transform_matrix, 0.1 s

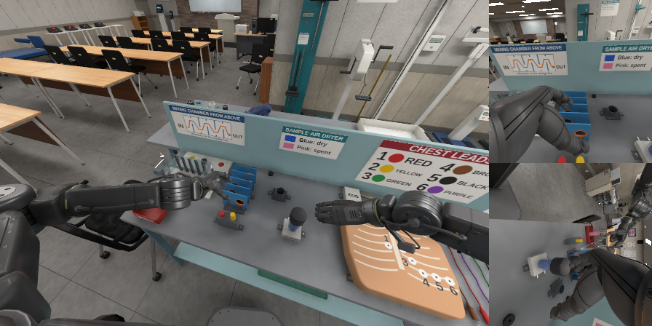R 398 -249 216, 53 -7 -84, -10 98 -15, 72, tips 12 -3 104, 18 82 105, 4 82 105, -11 82 102, -23 82 89. L 462 85 236, 11 -60 -80, -99 -17 0, 64, tips 12 -1 105, 20 -78 106, 5 -78 105, -9 -34 55, -18 -32 50. Base. Camera 134 5 691, 71 5 -71, 7 -100 0
right matrix: -0.840 -0.102 0.533 0.398 -0.167 0.983 -0.075 -0.249 -0.516 -0.152 -0.843 0.216; gripper: 0.072; thumb: 0.012 -0.003 0.104; index: 0.018 0.082 0.105; middle: 0.004 0.082 0.105; ring: -0.011 0.082 0.102; little: -0.023 0.082 0.089
left matrix: 0.135 -0.985 0.107 0.462 -0.784 -0.172 -0.597 0.085 0.607 -0.004 -0.795 0.236; gripper: 0.064; thumb: 0.012 -0.001 0.105; index: 0.020 -0.078 0.106; middle: 0.005 -0.078 0.105; ring: -0.009 -0.034 0.055; little: -0.018 -0.032 0.050
base: 0.000 0.000 0.000

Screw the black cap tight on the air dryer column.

right matrix: -0.807 -0.092 0.583 0.395 -0.174 0.981 -0.085 -0.259 -0.565 -0.170 -0.808 0.219
left matrix: 0.135 -0.985 0.108 0.462 -0.784 -0.173 -0.597 0.085 0.606 -0.004 -0.795 0.236
